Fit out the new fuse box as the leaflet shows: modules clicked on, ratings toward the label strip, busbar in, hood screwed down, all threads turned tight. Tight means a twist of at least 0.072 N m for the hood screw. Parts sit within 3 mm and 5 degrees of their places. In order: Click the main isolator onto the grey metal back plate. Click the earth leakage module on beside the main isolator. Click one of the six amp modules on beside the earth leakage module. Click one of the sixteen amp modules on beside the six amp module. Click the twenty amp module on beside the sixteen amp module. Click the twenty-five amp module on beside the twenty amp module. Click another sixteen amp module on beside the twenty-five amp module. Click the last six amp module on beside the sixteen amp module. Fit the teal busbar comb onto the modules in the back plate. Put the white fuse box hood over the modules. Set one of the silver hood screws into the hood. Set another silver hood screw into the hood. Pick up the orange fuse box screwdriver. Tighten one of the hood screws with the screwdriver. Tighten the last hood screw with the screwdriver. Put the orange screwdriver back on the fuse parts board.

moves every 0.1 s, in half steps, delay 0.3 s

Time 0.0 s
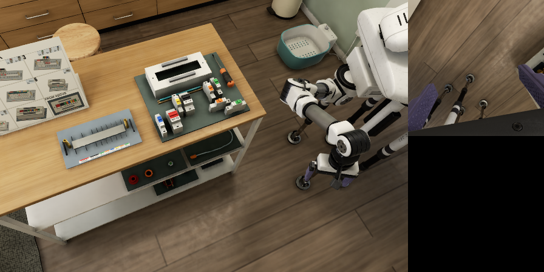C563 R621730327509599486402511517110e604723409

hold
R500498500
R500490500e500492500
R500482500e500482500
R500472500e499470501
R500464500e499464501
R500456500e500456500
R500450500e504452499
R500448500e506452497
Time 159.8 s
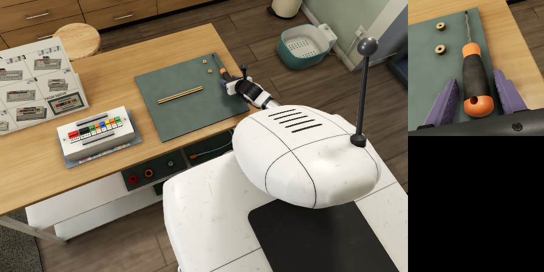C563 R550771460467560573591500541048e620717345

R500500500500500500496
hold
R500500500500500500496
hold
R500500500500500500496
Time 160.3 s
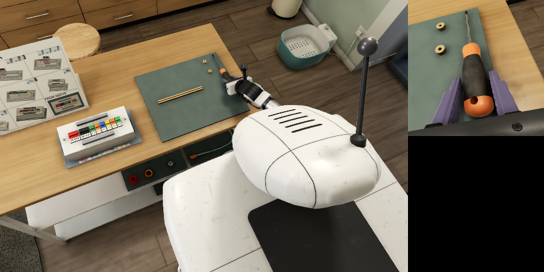C563 R550771460467560573591500541036e620717345

hold
R500486500500500500496
R501460501501498496500e506462506
R492436494503492480500e507432516
R474424478504482458500e501398533
R460430467503474439500e491384545
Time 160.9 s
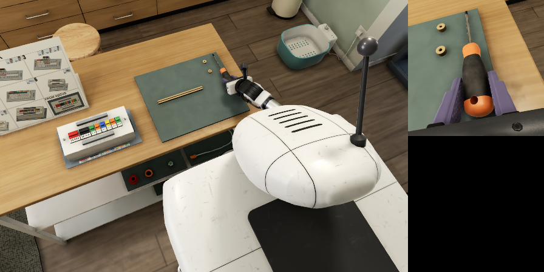C563 R550770460468560573591500541033e620717345

R454442467501468432500e472376557
R452448474501466432500e456374564
R449452479498464432500e439372567
R444446485496464432500e427386568
R438446488491462433500e428432567
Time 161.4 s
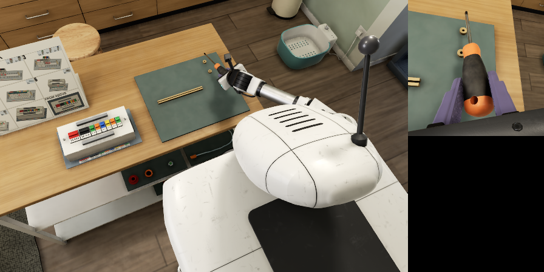C563 R542753453483570569572461557033e619692354

R431444492488462436500e432474568
R427446496486462436500e421482573
R418450498483462436500e407490579
R408452500481460437500e397500580
R400458500479460437500e374492577
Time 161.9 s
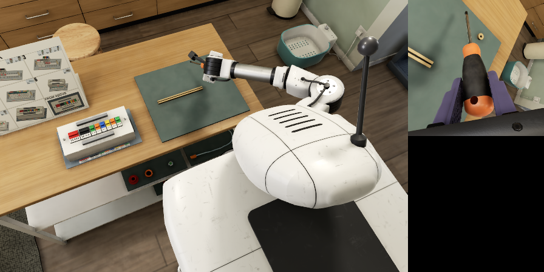C563 R526740450505578562517438577033e602670371

R391462499477460439500e361498572
R378470498474460442505e343500562
R369480493470460443500e329500548
R371498490471464447500e327492528
R386526488475470457500e346508515
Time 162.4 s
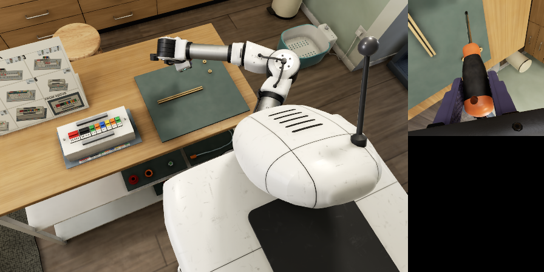C563 R501729450530580553458461582033e572667391

R421544490484480471500
R463548494492490489500
R492534500
R500516500
hold
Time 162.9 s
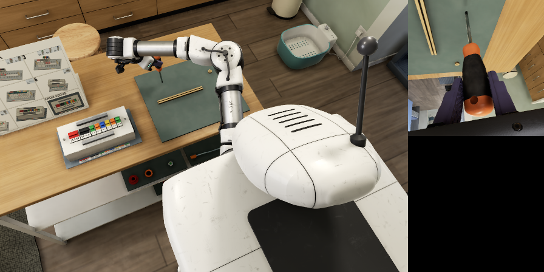C563 R474733447547576546431500572033e533670399

hold
hold
R501514501490500513500
R501514501480500522500
R501514501474500528500
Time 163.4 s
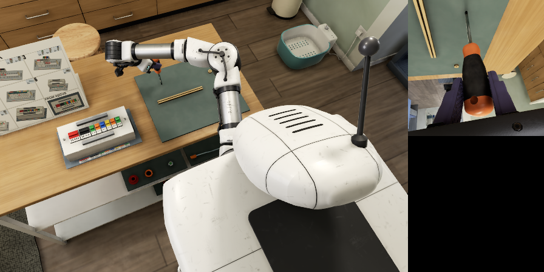C563 R473735447547575546430500572033e531671399

R501514501473500526500
R500514500474500525500
R501514499474500525500
R501514499473502526500
R500514500473502526505
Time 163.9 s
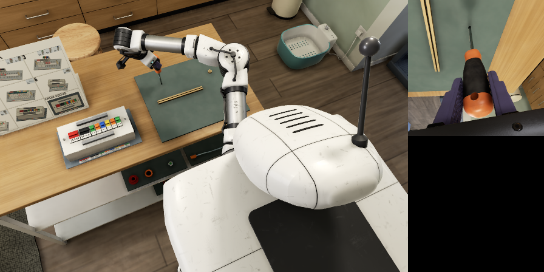C563 R473735447533588533430499571033e538673400

R500514500473502526505
R499512499477500525500
R500512500486500517500
hold
hold
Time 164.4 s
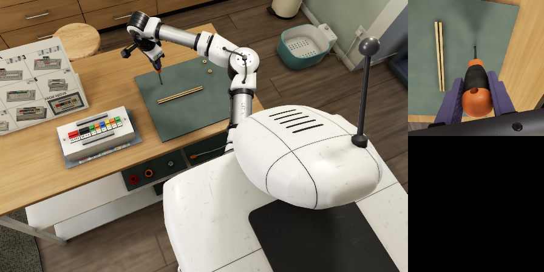C563 R473736447513598513430500572032e546678401

hold
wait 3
R503486500497502503490
R503458500497500503500
R500418497499496501500
R495396489499486499500
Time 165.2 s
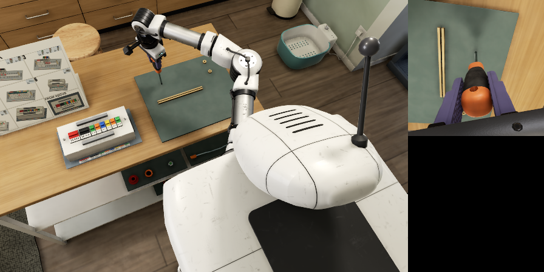C563 R472736447508599509430499571031e548680401

R481400466496462499500
R470422443493434498500
R460452424493414498500
R456480414490406498500
R456496414490402498500
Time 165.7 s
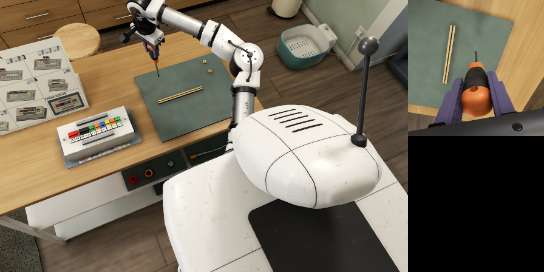C563 R470715442506600507418501557031e547671399

R458500419492400500500
R459500420493400501500
R459500420494400503500
R458500416494402503500e479492498
R455502413494404503500e473492498
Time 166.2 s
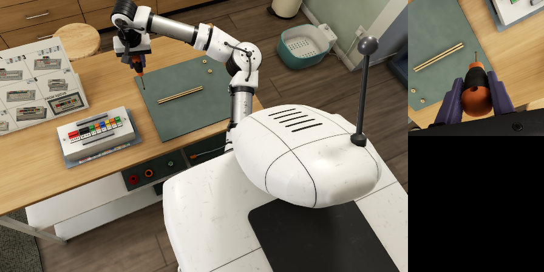C563 R459711421502600505403503475031e545670399

R456510417497416503500
R462520429499432504500
R477530456499456501500
R489532480499476501500
R497522494500490500500
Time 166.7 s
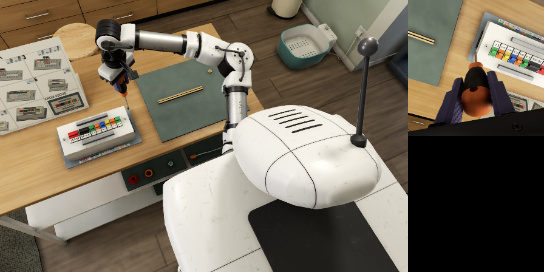C563 R448712399497600501453500412031e539672399

hold
hold
hold
R500504500
R499508501
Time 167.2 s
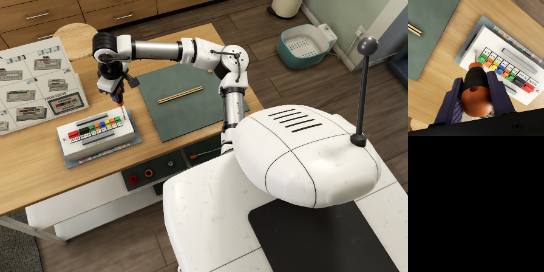C563 R446717395497600501468500405031e536676401

R497510500
R499508499500508500500
R500506497500550500500
R497506497500594500500
R497506497500620500500
R494506497500624500500
